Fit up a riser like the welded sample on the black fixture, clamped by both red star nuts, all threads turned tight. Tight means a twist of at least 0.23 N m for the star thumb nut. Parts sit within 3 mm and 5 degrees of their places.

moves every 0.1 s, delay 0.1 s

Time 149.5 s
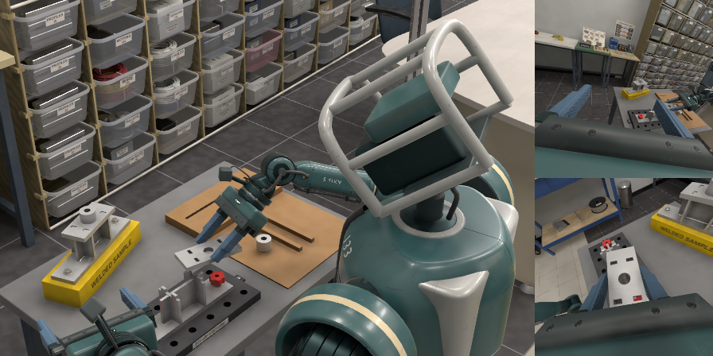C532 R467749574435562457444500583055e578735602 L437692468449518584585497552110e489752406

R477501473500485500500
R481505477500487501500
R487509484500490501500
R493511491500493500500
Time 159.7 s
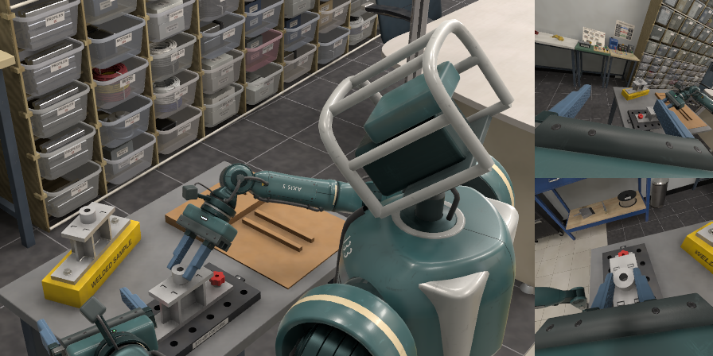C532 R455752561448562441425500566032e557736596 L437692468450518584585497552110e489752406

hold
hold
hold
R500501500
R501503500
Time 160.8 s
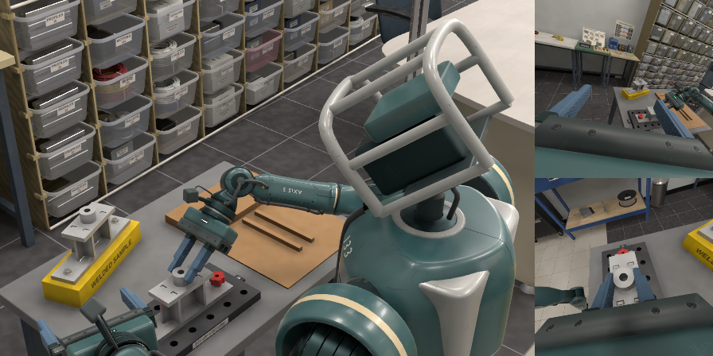C532 R456753561448561441425499566032e558737595 L437692468450518584585497552110e489752406

hold
hold
hold
hold
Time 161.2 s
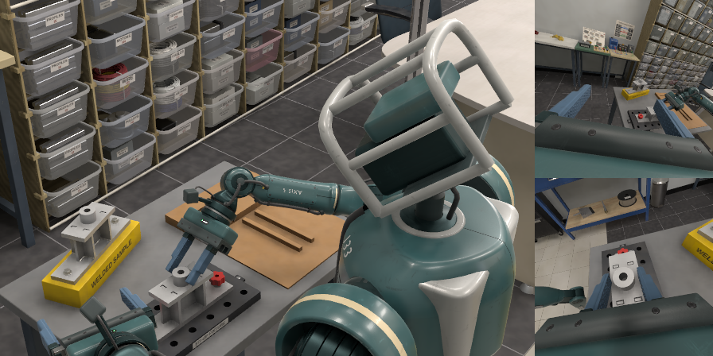C532 R456754561448561441425499566045e558737595 L437692468450518584585497552110e489752406

hold
R501493502500500500534
R503485504
R506479508
R511475513
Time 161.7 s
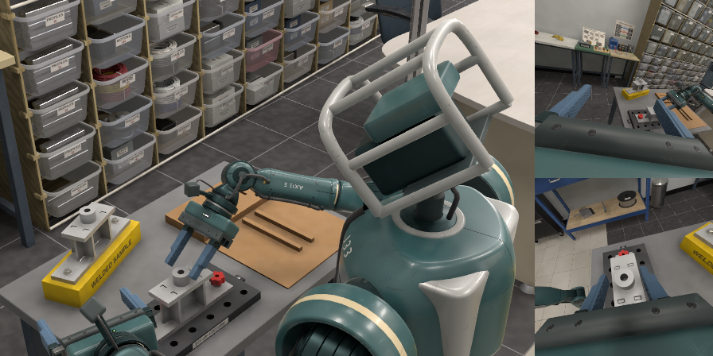C532 R457749563448561441425499566059e558736596 L437692468450518584585497552110e489752406

R517473520
R521473525
R522473526
R521475524
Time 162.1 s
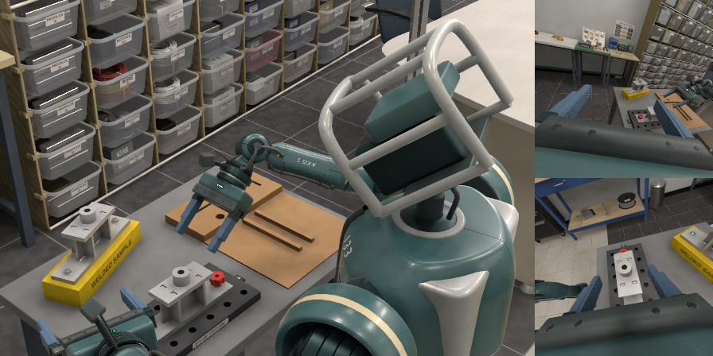C532 R465738572448562441425499566079e563730602 L437692468450518584585497552110e489752406

R516481518
R510488512
R505494506
hold
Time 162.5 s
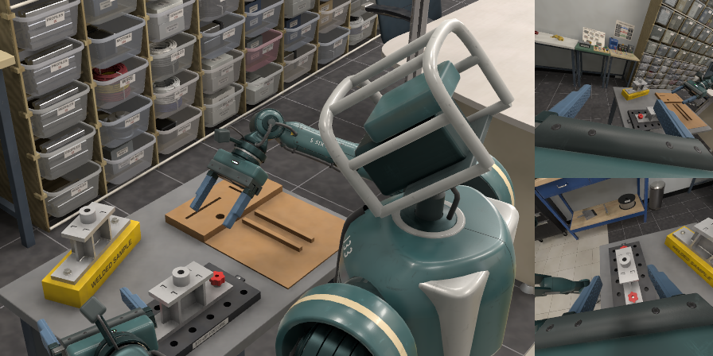C532 R471730579448562441425499566079e569726606 L437692468450518584585497552110e489752406

hold
hold
hold
hold
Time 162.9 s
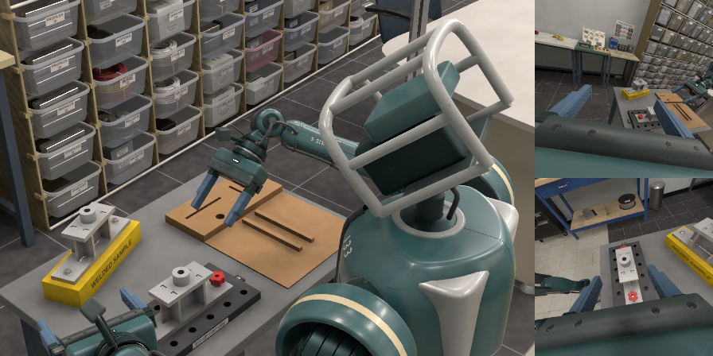C532 R471730579448562441424499566079e569726606 L437692468450518584585497552110e489752406

hold
hold
hold
hold
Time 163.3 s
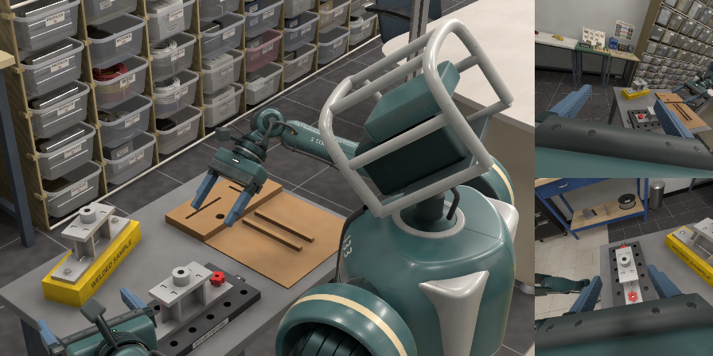C532 R471730579448562441424499566079e569726606 L437692468450518584585497552110e489752406

done
